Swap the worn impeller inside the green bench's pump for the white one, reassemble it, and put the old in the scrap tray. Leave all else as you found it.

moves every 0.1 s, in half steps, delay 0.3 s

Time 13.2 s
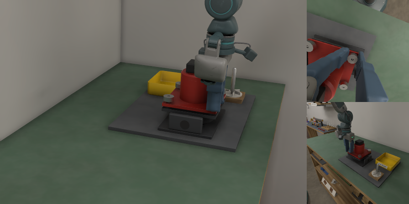C521 R539603509500600500475500403025e595462491

R504496498502500500510
R502496496502506500509
R496496496500542500500
R488496498500582500500
R488498502500602500500
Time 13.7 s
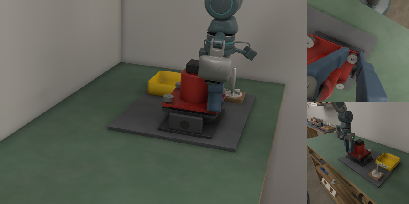C521 R540603509500600500479500402025e595462491

R488498504500606500500
R490498508500606500500
R492498510500606500500
R494498514500606500500
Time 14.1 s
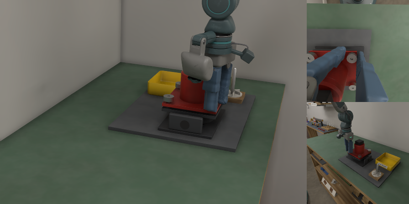C521 R537602508500600500435500424034e594463490

R498496514500600500466
R504498508502562500500
R508498500502516502500
R508496494500460502500
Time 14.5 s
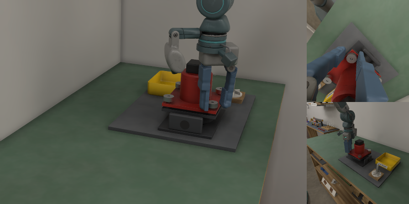C521 R535603511500600500400500492034e593464492

R510496490500416500500
R512496490500396500500
R514496490500392498500
R516496492500392498500
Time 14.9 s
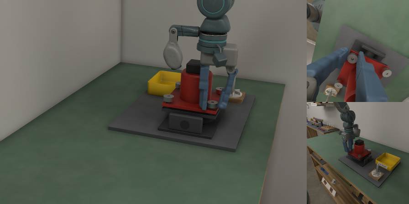C521 R535603511500600500400500508025e593464492

R516496496500392498500
R518496498500394498500
R516496500500400498510
R512496498500436498509
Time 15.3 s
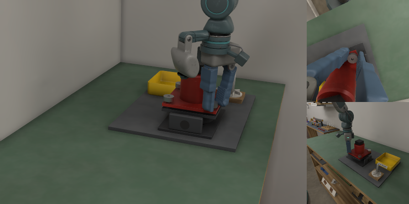C521 R537603509499600500423500436025e594463491

R506496496500484498500
R496498498500540500500
R490498500500582500500
R488498502500602500500
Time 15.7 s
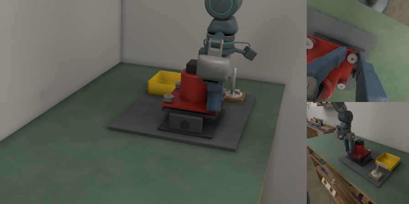C521 R539602509500600500478500402035e595462491

R488498504500606500500
R490498508500606500500
R492498510500606500500
R494496512500606500500
